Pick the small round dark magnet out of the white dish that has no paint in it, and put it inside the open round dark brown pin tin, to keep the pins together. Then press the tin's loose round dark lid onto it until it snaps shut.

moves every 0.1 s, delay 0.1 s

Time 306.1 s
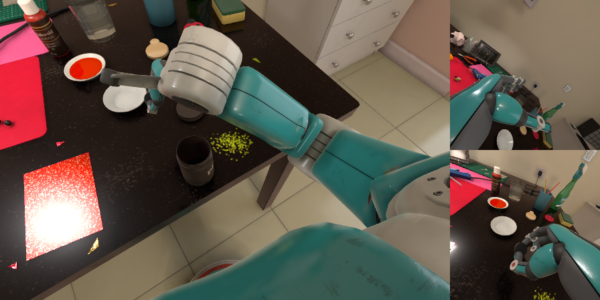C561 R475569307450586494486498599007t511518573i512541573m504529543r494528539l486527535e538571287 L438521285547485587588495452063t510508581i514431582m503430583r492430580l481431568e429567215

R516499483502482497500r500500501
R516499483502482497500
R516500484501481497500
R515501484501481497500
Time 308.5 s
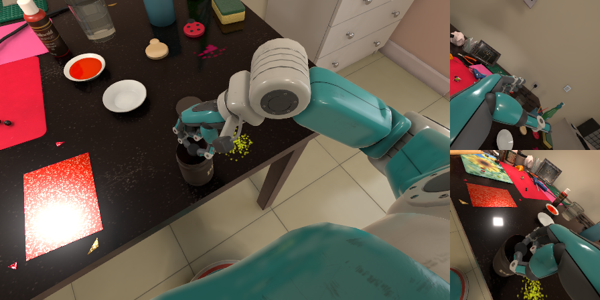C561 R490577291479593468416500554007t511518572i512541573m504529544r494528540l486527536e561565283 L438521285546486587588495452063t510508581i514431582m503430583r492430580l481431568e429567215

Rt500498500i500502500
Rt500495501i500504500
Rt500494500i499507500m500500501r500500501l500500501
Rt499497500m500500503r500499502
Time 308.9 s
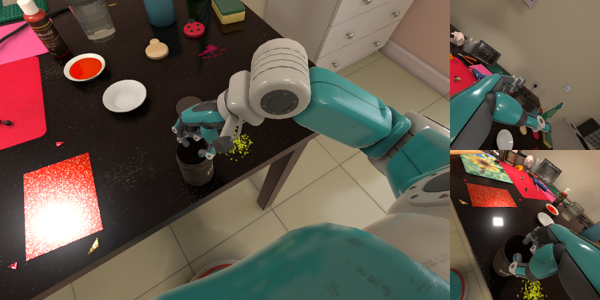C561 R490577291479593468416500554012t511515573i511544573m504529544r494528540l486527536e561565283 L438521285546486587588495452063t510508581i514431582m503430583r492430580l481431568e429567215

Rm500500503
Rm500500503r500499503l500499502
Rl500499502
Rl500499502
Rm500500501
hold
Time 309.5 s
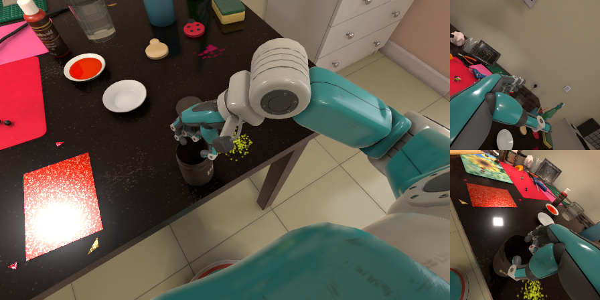C561 R490577291479593468416500554016t510513573i511549573m504529549r494526543l486526539e561565283 L438521285546486587588495452063t510508581i514431582m503430583r492430580l481431568e429567215

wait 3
R500500499
hold
hold
R500493500500502500500
R500486502499505501500
R500483510497508503500
R499485520496510504500
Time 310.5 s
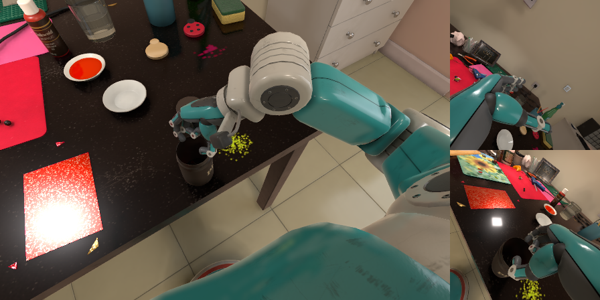C561 R490574292478592468418500557016t510513573i511549573m504529549r494526543l486526539e560565285 L438521285546486587588495452063t510508581i514431582m503430583r492430580l481431568e429567215

R496491535496512505500
R494497547495514505500
R494500552495515506500
R494504551495515506500
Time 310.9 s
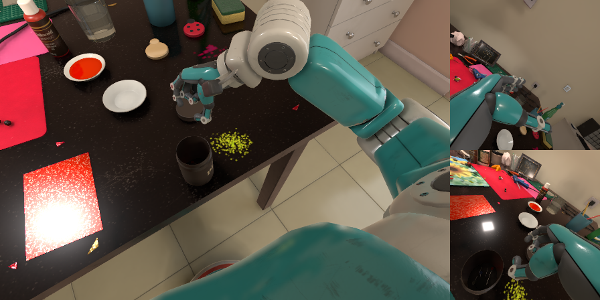C561 R487570306467588467429499570016t510513573i511549573m504529549r494526543l486526539e557564288 L438521285546486587588495452063t510508581i514431582m503430583r492430580l481431568e429567215

R495516542496513505500
R496528531497510503500
R498532517
R500528506
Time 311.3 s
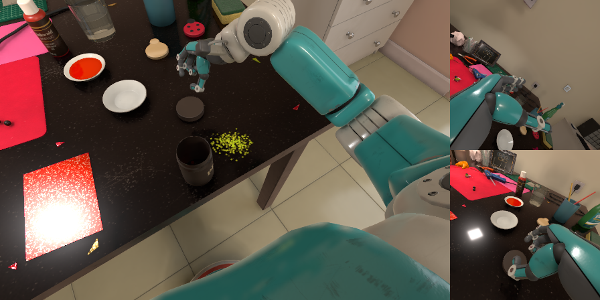C561 R485577324454583468443500582016t510513573i511549573m504529549r494526543l486526539e551566289 L438521285546486587588495452063t510508581i514431582m503430583r492430580l481431568e429567215

R501516500
R500505499
hold
hold
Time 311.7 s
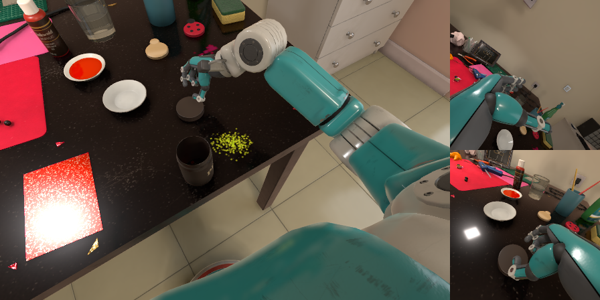C561 R484584326454583469444500583016t510513573i511549573m504529549r494526543l486526539e550568287 L438521285546486587588495452063t510508581i514431582m503430583r492430580l481431568e429567215

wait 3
Rt501499502i500503503
Rt501494507i499509508
Rt500486509i499516509
Rt500483506i500515505
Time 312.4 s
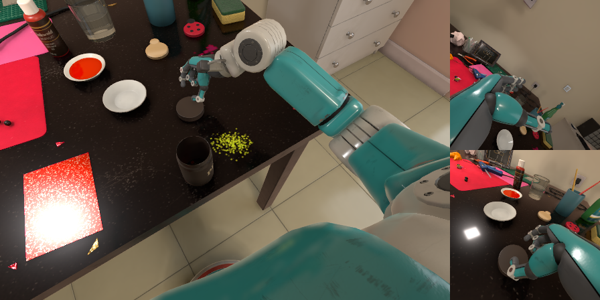C561 R484584326454583469444500583023t511509577i510555579m504529549r494526543l486526539e550568287 L438521285546486587588495452063t510508581i514431582m503430583r492430580l481431568e429567215

Rt499486502i501510500
hold
hold
Ri500501500
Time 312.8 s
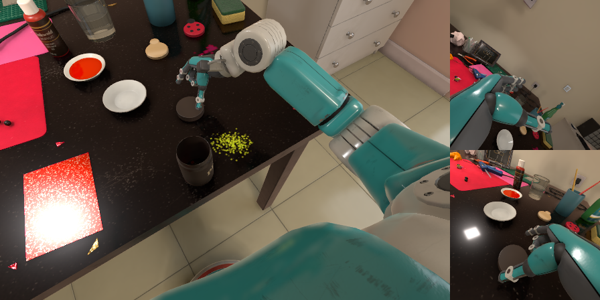C561 R484584326454583469444500583046t510493581i510569582m504529549r494526543l486526539e550568287 L438521285546486587588495452063t510508581i514431582m503430583r492430580l481431568e429567215

Rt500499500
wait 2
R501509499
R501518499
R500520499
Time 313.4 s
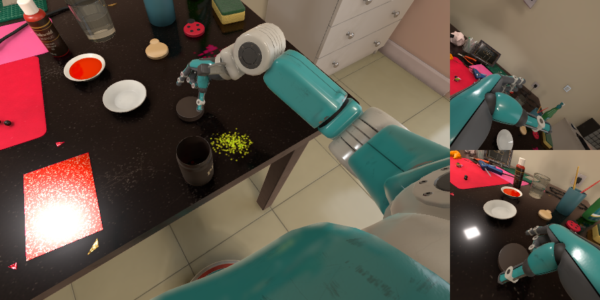C561 R484587326454583469444500583047t510492581i510569582m504529549r494526543l486526539e550568287 L438521285546486587588495452063t510508581i514431582m503430583r492430580l481431568e429567215

R500517499
R501514499500501500500
R501510499
R501505499
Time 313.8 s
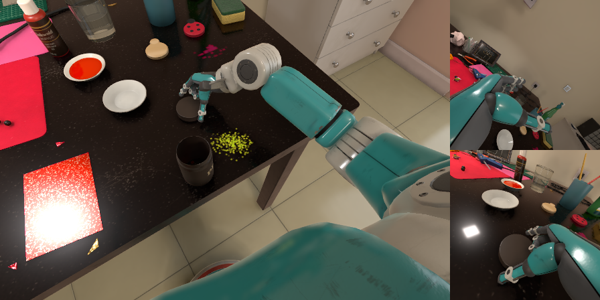C561 R484594326454583469444500583047t510492581i510569582m504529549r494526543l486526539e549570285 L438521285546486587588495452063t510508581i514431582m503430583r492430580l481431568e429567215

hold
hold
R500499499
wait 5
Rt500507501i500492501
hold
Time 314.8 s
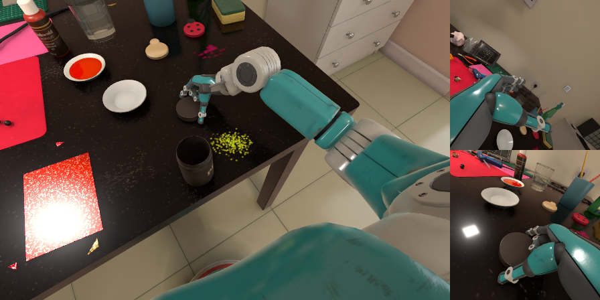C561 R484595326454583469444500583046t510492581i510569582m504529549r494526543l486526539e549571284 L438521285546486587588495452063t510508581i514431582m503430583r492430580l481431568e429567215

Rt500507500i500493500
Rt500505500i500495500
Rt500502500i500497500
Rt500507501i500492501m500500499r500500499
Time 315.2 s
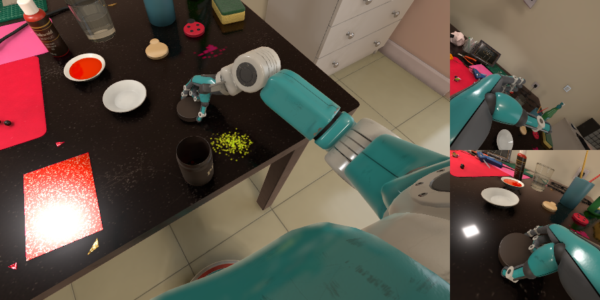C561 R484595326454583469444500583036t510499582i510562582m504529549r494526543l486526539e549571284 L438521285546486587588495452063t510508581i514431582m503430583r492430580l481431568e429567215

Rt500514501i500486501m500500498r500500498l500500498
Rt501516501i501484500l501500498
Rt501517500m500500498r500500498
Ri501484499m500500498r500500498l501500498
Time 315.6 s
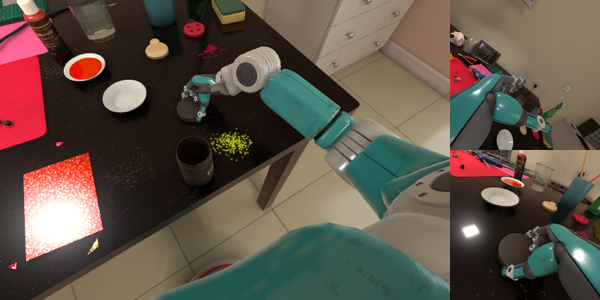C561 R484595326454583469444500583035t510500582i510560583m504529547r494526542l486526537e549571284 L438521285546486587588495452063t510508581i514431582m503430583r492430580l481431568e429567215

Rm500500498
Rm500500498r500500498
hold
hold
R501494499500499500500m500500498r499500498l500500499
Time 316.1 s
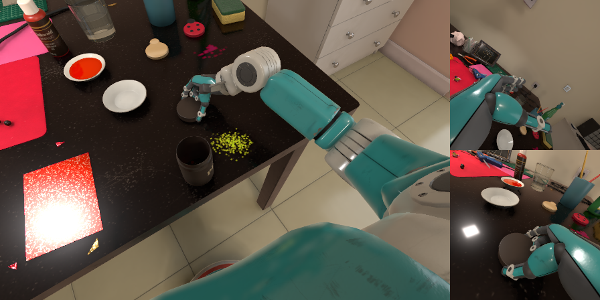C561 R484595326454583469444500583034t510500582i510560583m504529545r494526539l487526536e549571284 L438521285546486587588495452063t510508581i514431582m503430583r492430580l481431568e429567215

R501486499500497500500
R500474499500495500500
R500463499500493500500
R501455497500491500500
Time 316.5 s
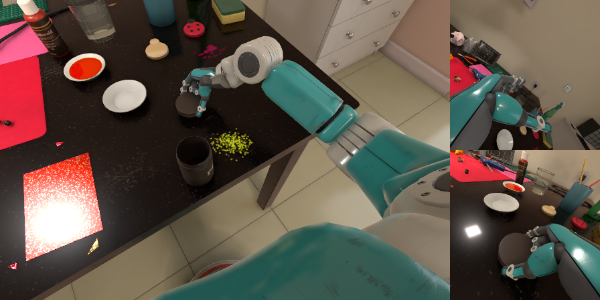C561 R484589326455583467441500581034t510500582i510560583m504529543r493526538l486526535e549569286 L438521285546486587588495452063t510508581i514431582m503430583r492430580l481431568e429567215

R501451492500489501500t500516500m500501499r500501500l500501500
R503460476500488501500
R506474460500487500500
R508487449500488500500
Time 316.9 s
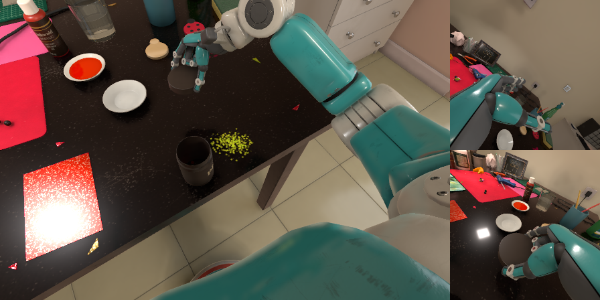C561 R485571322460583461430500571035t510500582i510560583m504530542r493527538l486527534e551563291 L438521285546486587588495452063t510508581i514431582m503430583r492430580l481431568e429567215

R509496447500489500500
R508501450500490500500
R507503456499491500500
R504507469499494500500
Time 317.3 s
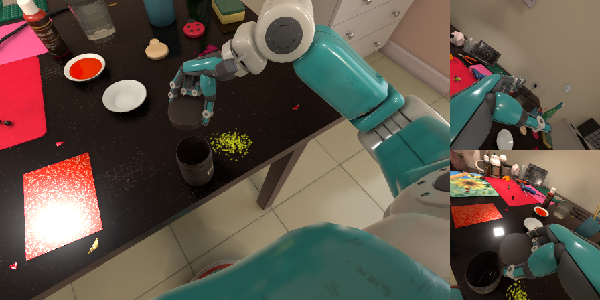C561 R489568301467583455419500559035t510500582i510560583m504530542r493527538l486527534e559564287 L438521285547486587588495452063t510508581i514431582m503430583r492430580l481431568e429567215

R502510484500497500500
R501509493
R501506498
R501505499
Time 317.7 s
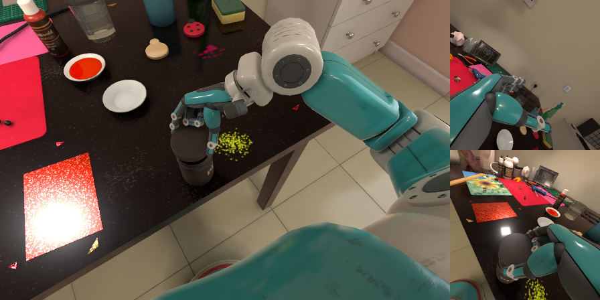C561 R490572292470583453416500554035t510500582i510560583m504530542r493527538l486527534e562565283 L438521285547486587588495452063t510508581i514431582m503430583r492430580l481431568e429567215

R501504499
hold
hold
R500500499
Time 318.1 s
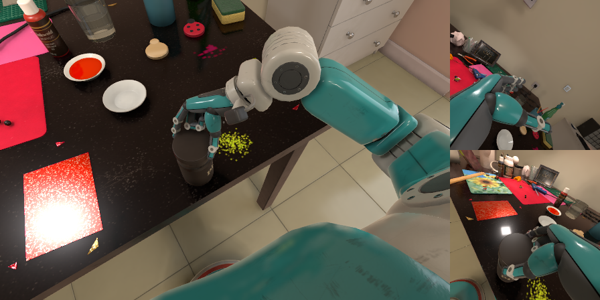C561 R490574292470583453416500554035t510500582i510560583m504530542r493527538l486527534e562565282 L438521285546486587588495452063t510508581i514431582m503430583r492430580l481431568e429567215

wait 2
R499501501498500497500
R498502501497500495500
R498503501497500495500
R500503500498500497500
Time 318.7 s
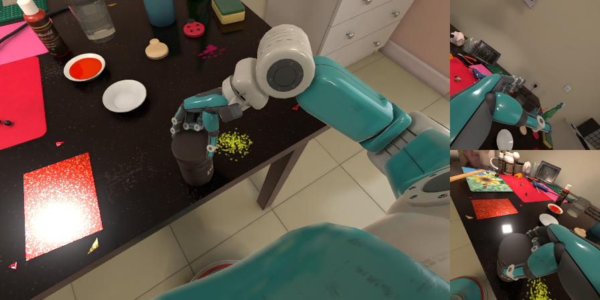C561 R489574293473583451416504554035t510500582i510560583m504530542r493527538l486527534e561566284 L437521285546486587588495452063t510508581i514431582m503430583r492430580l481431568e429567215

R502502498
R503501497
R502501498502500503500
R502502498504500505500
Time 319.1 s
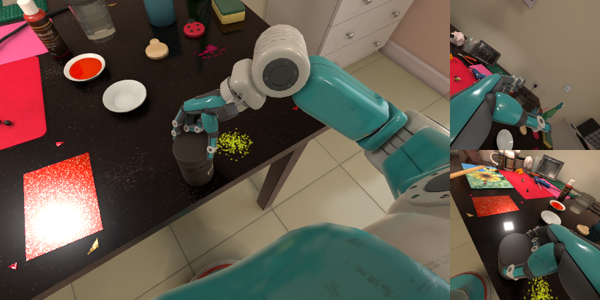C561 R490575292475583450416508554035t510500582i510560583m504530542r493527538l486527534e560565284 L438521285546486587588495452063t510508581i514431582m503430583r492430580l481431568e429567215

R501504498503500505500
R501505499502500503500
hold
hold
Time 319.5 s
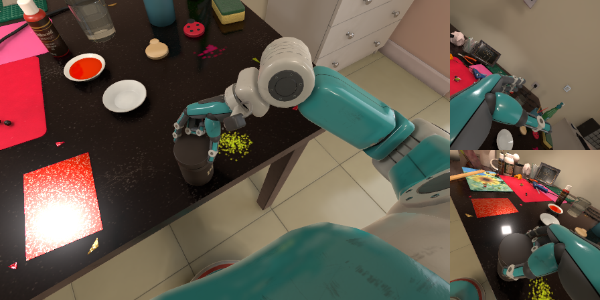C561 R490577292470583453416500554035t510500582i510560583m504530542r493527538l486527534e563566281 L438521285546486587588495452063t510508581i514431582m503430583r492430580l481431568e429567215

R500500499
hold
hold
R500501499t501519499i501481498r500501499l500501499
R500503499t502528497i502473496
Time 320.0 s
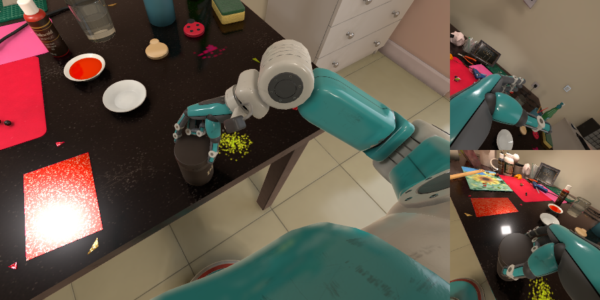C561 R490577292470583453416500554035t510500582i510560583m504530542r493527538l486527534e563566281 L438521285546486587588495452063t510508581i514431582m503430583r492430580l481431568e429567215

R500506499t502530496i502472495
R501507499i502471495
R501509499t499530495
R500510499
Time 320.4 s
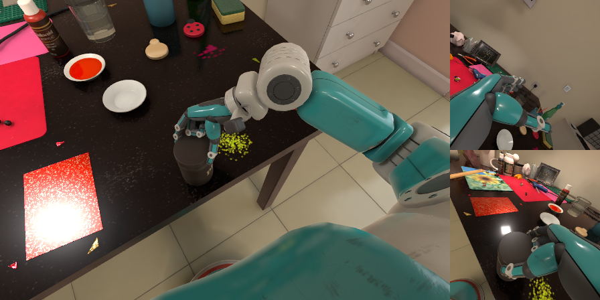C561 R490578293470583453416500554034t513500582i510560583m504530542r493528537l486528533e563567281 L437521285546485587588495452063t510508581i514431582m503430583r492430580l481431568e429567215

R500511498t499530495
R500512498
hold
R500500500500500500500
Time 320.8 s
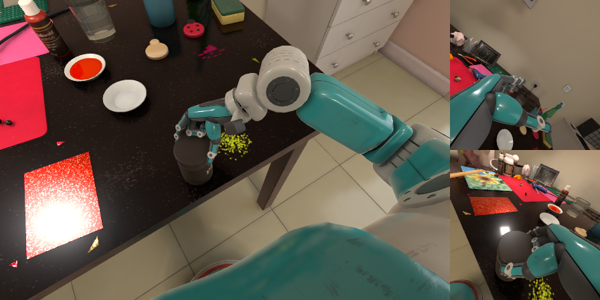C560 R489579294469583454416498554034t514500582i509559583m503529541r493528537l486528533e562567281 L437521285547485587588495452063t510508581i514431582m503430583r492430580l481431568e429568216

hold
hold
hold
hold
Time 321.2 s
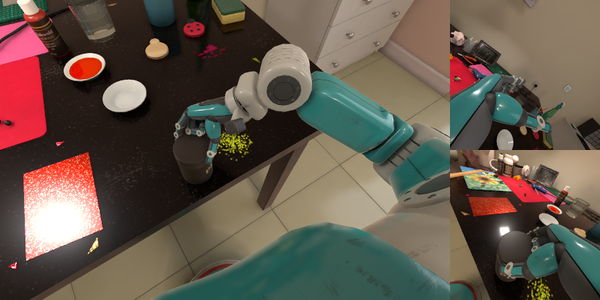C560 R488579295468583455416497555034t514500582i508559583m504530542r493528537l486528533e561567281 L435521288548486587587495451063t510508581i514431582m503430583r492430580l481431568e426567218

R501501498500500499500t498517500i502483499
Rt500501500i500498500
R501501498502500498500t501498500i500502500
R501500498503500498500t501496500i500503500
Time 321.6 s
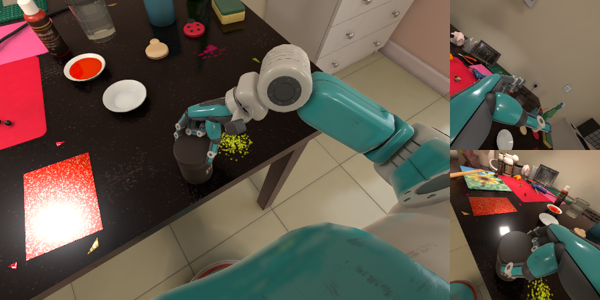C561 R490579293469584455416498554035t514500582i509560583m504530542r493528537l486528533e563567280 L437521285546486587588495452063t510508581i514431582m503430583r492430580l481431568e429567215

R500499498503500498500t499492499i500508499m500500501r500500501l500500501
R500498498503500497500t497493499i501507499m500499504r500500502l500499502
R500497498505498497500t496496499m500500504r500499502l501498503
R500495498506497496500t497500500i501501500m500500504r500499504l500499503
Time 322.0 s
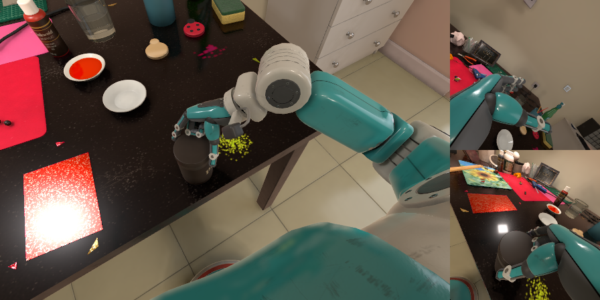C561 R490579293472586458416498554047t513492581i509568582m504529543r493528538l485527534e562567281 L438521285546486587588495452063t510508581i514431582m503430583r492430580l481431568e429567215

R500493499507496496500m500500504r500500503l500500501
R500491498508495495500l500500501
R500490498510494494500r500500501l500500501
R499489498511493493500r500499502l501499502
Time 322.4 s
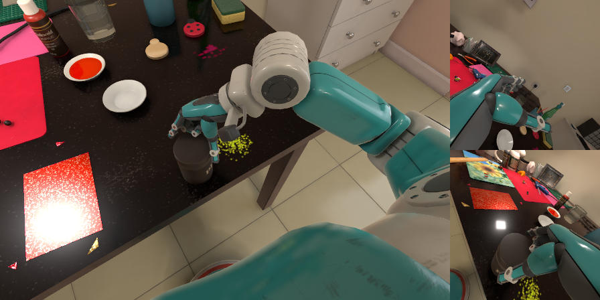C561 R490576293479592466413498549047t511492581i510569582m504529548r494527541l486526537e561565284 L438521285546486587588495452063t510508581i514431582m503430583r492430580l481431568e429567215

R499488497511493493500
R500489497511494493500t499500500r500500501l500500501
R500493498507496496500l500500501
hold
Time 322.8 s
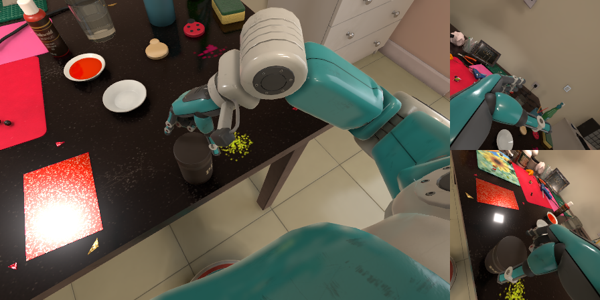C561 R490572292492598480408500540047t510492581i510569582m504529549r494526543l486525539e556562289 L438521285546486587588495452063t510508581i514431582m503430583r492430580l481431568e429567215

hold
hold
Rt503502501i501502499m500500501
Rt522516501i502508496m500499510r500499505l500500501
Rt538536493i505518490m499519530r499504521l500500509
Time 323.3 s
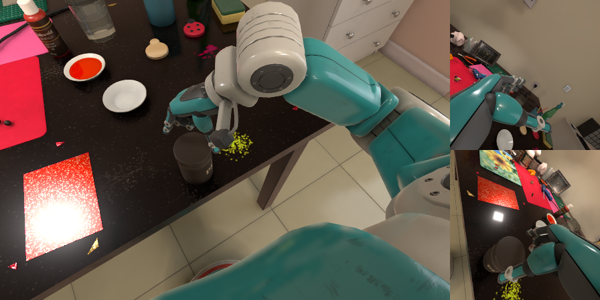C561 R490571292493598482408501539046t512493582i510570582m504529550r494527544l486525539e555562290 L438521285546486587588495452063t510508581i514431582m503430583r492430580l481431568e429567215

Rt535553479i506523484m498554529r496531535l495515526
Rt511558469i506519485m499567509r495561522l488543524
Rt492544474i504510491m500551491r496561501l487551509
Rt486524486r499537488l491540491
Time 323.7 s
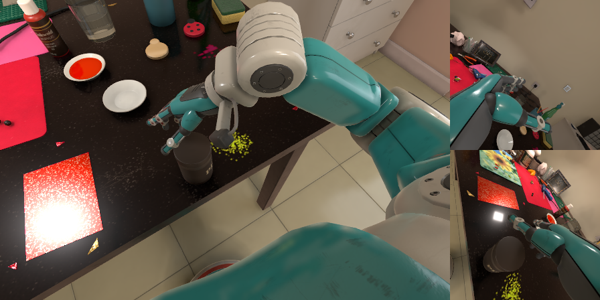C561 R490571292493598482408501539027t551552559i517592567m502586579r489569580l478552570e555562290 L438521285546486587588495452063t510508581i514431582m503430583r492430580l481431568e429567215

Rt493507496i500499501m501505496l497517490
Rt496497504i495485513m500486508r500497502
Rt495487508i493463519m500455510r501471511l502487508
Rt488478508i495447515m501437488r503443498l508459507
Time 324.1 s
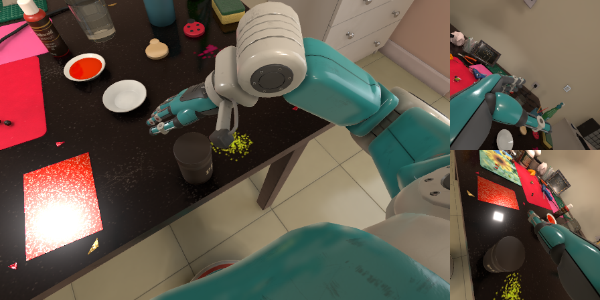C561 R490571292493598482408501539013t539564553i515586573m503588578r489588571l473579559e556562290 L438521285546486587588495452063t510508581i514431582m503430583r492430580l481431568e429567215

Rt480472501i498457506m501450470r504444473l512449487
Rt481476496i500475499m502477469r504467465l509464473
Rl506487475
Ri500496499
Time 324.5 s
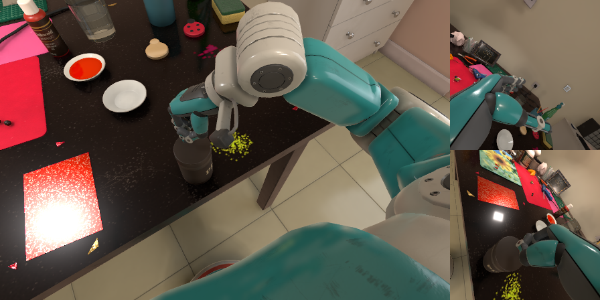C561 R490571292493598482408501539000t519535556i511537584m504529552r493527548l484526546e555562290 L438521285546486587588495452063t510508581i514431582m503430583r492430580l481431568e429567215

Rt497496499r500500497
R501502499t498498499i500496499r500500499l500500498
R503507498t499498499
R503510497
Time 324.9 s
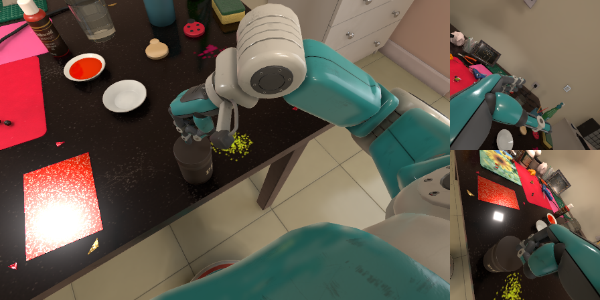C561 R490572292493598482408501539000t514530554i511533583m504529550r493527544l485526540e556562290 L438521285546486587588495452063t510508581i514431582m503430583r492430580l481431568e429567215

R502509498i500499500
R501507499
R501505499
R501506499
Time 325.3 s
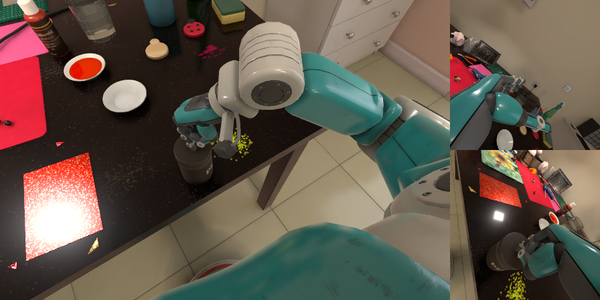C561 R490575292493598482408500539000t514529553i512531582m504529550r493527544l485526539e558563288 L438521285546485587588495452063t510508581i514431582m503430583r492430580l481431568e429567215

R501507499
R501508498
R502510498i500502501
R502510498i499505502
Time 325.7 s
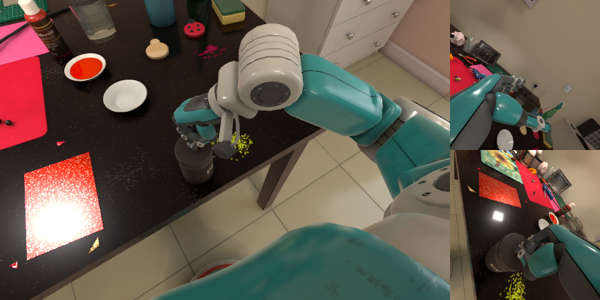C561 R490576292492598483408499539000t514529553i512527581m504529550r493527544l485526539e558564288 L437521285546485587588495452063t510508581i514431582m503430583r492430580l481431568e429568215

R502511498
Ri499508503
R503511497t500501500i498509503
Ri498510504
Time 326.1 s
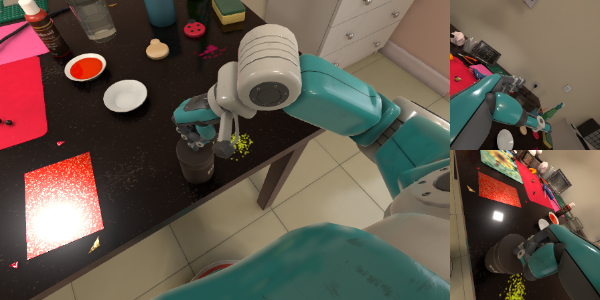C561 R490576293492598483408500539000t514528553i513524579m504529550r493527544l485526539e558564288 L438521285546485587588495452063t510508581i514431582m503430583r492430580l481431568e429568215

Ri498512504
Ri498513504
Ri498514504
R502510498i498514504
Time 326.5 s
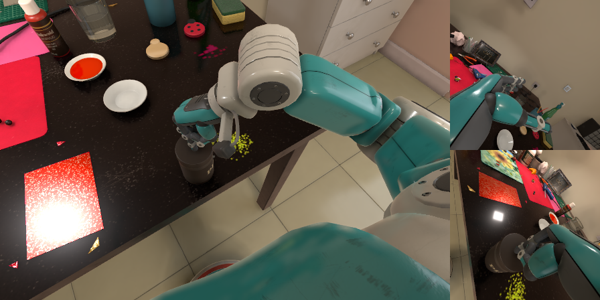C561 R490576293492598483408500539000t514528553i512527581m504529550r493527544l485526539e558564288 L438521285547485587588495452063t510508581i514431582m503430583r492430580l481431568e429568216

R502508498i498514504
R502506498
R502505499
R502503499
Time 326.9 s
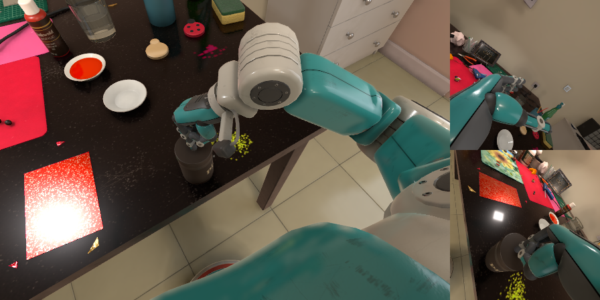C561 R490575293493598482408500539000t514529553i512529581m504529550r493527544l485526539e558563288 L437521285546485587588495452063t510508581i514431582m503430583r492430580l481431568e429567216

R502501499i498512503
R501500499
R500498499
R500497500496501502500
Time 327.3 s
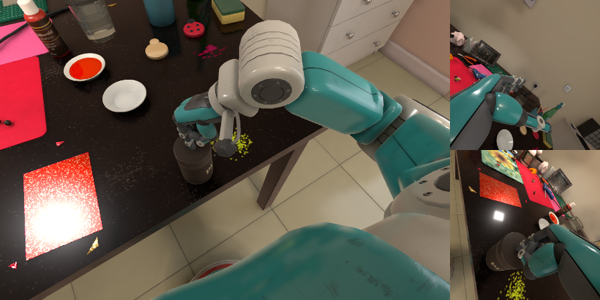C561 R490575292493598482408500539000t514529553i511533582m504529550r493527544l485526539e557563288 L437521285546486587588495452063t510508581i514431582m503430583r492430580l481431568e429567215

R501497500492502504500i498509502
R501497500489503505500
R501497500487503506500i499503501
R501496501487503507500i501496499
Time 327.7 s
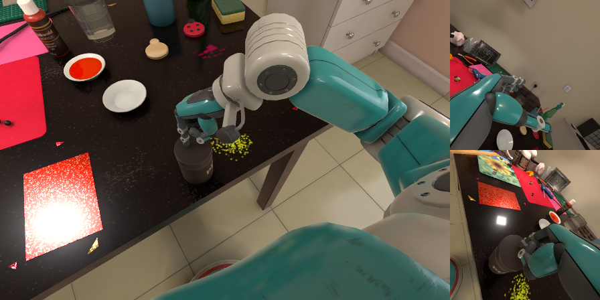C561 R490573292487595470409500542000t514529553i510542585m504529550r493527544l485526539e559563287 L437520285546486587588495452063t510508581i514431582m503430583r492430580l481431568e429567215

R501496500487503507500i501493499
R501496500487503506500i501493499
R501497500488503505500
R501498500493502503500i501495499
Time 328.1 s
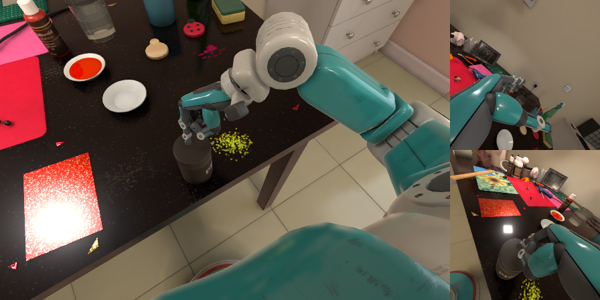C561 R490572292477585454411500545000t514529553i511535583m504529550r493527544l485526539e561564285 L438520285546486587588495452063t510508581i514431582m503430583r492430580l481431568e429567215

hold
hold
R500500499500500500500
Rt500500503i499504501
Rt499496516i498515503
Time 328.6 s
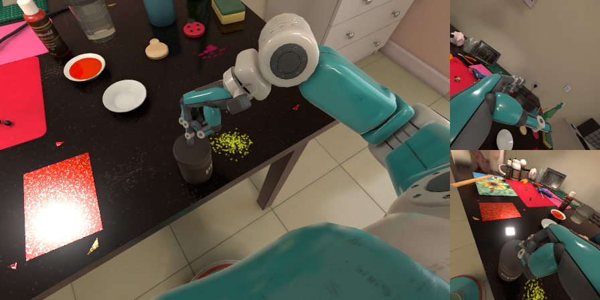C561 R490571292475583450411501546000t514529553i512531582m504529550r493527544l485526539e561564285 L438521285546486587588495452063t510508581i514431582m503430583r492430580l481431568e429567215

Rt497482527i498528502
Rt496467524i499533499l501500500
Rt497469513i500524497
Rt499479502
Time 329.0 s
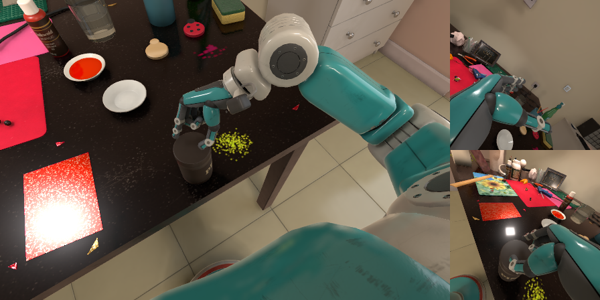C561 R490571292475583450411501546028t511507582i510562584m504529550r493527544l486526539e561564285 L438521285546486587588495452063t510508581i514431582m503430583r492430580l481431568e429567215

Rt500491499
Rt500496499
hold
R500504500
R500510500
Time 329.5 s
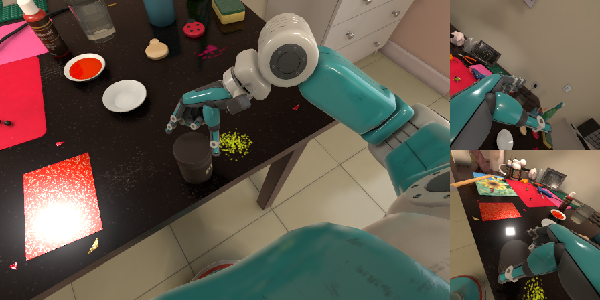C561 R490571292475583450411501546047t510492581i510569582m504529550r493527544l486526539e561564285 L438521285546486587588495452063t510508581i514431582m503430583r492430580l481431568e429567215

R500512500
R499510500
R499508500
R500507500
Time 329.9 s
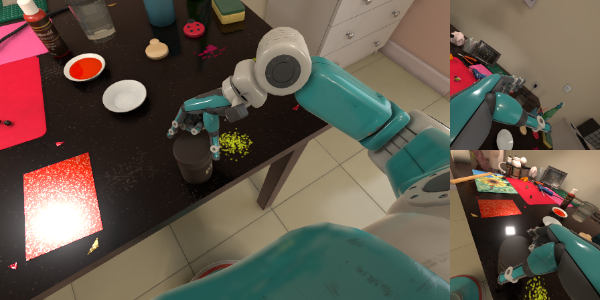C561 R490576293475583450411501546047t510492581i510569582m504529550r493527544l486526539e561565283 L438521285546486587588495452063t510508581i514431582m503430583r492430580l481431568e429567215

R500505499
hold
hold
R501499499
